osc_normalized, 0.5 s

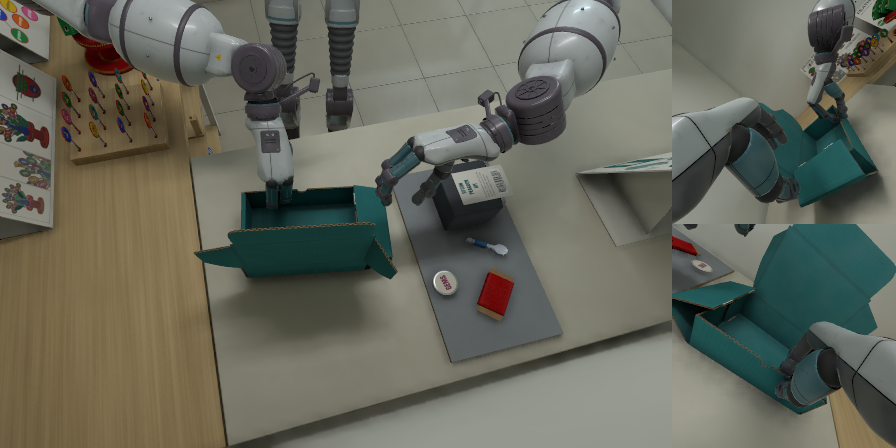R 641 -27 882, 12 -4 -99, 98 15 12, 0, tips 21 49 153, 30 67 154, 5 66 155. L 689 209 997, 41 -40 -82, -19 84 -51, 62, tips 21 -16 153, 30 -99 154, 6 -99 154. Base. Camera 1036 75 1633, -40 2 -92, -4 100 4

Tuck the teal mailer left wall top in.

[-0.023, -0.009, 0.002, 0.003, -0.007, -0.037, 1.00, 0.000, 0.000, 0.000, 0.000, 0.000, 0.000, 0.000, 0.000, 0.000, 0.004, -0.028, -0.114, -0.145, 0.073, -0.210, -0.05, 0.000, 0.000, 0.000, 0.000, 0.000, 0.000, 0.000, 0.000, 0.000, 0.000, 0.000, 0.000]
